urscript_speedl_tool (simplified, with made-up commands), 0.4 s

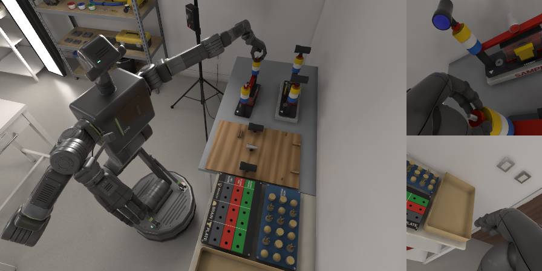R -252 676 278, 0 100 -1, 84 0 -54, 96, tips 15 -12 123, 21 106 124, 4 106 125, -13 107 122, -28 104 102. L 291 898 1281, 0 100 0, -100 0 -4, 21, tips 24 -30 123, 24 -66 124, 5 -66 124, -10 -42 56, -22 -42 51. Base. Camera 1126, -4 79 61, 100 5 0

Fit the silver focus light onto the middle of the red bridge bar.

right: speedl(in_tool([0.001, 0.000, 0.000, 0.00, 0.00, 0.00]), a=5)
right: rq_move(0)
right: set_thumb([0.000, 0.000, 0.000])
right: set_index([0.000, 0.000, 0.000])
right: set_middle([0.000, 0.000, 0.000])
right: set_ring([0.000, 0.000, 0.000])
right: set_little([0.000, 0.000, 0.000])
left: speedl(in_tool([0.000, 0.000, 0.000, 0.00, 0.00, 0.00]), a=5)
left: rq_move(161)
left: set_thumb([-0.015, 0.007, 0.002])
left: set_index([0.000, -0.003, 0.002])
left: set_middle([0.002, -0.008, 0.002])
left: set_ring([0.000, 0.005, 0.011])
left: set_little([0.002, 0.003, 0.014])
set_base([0.000, 0.000, 0.000])
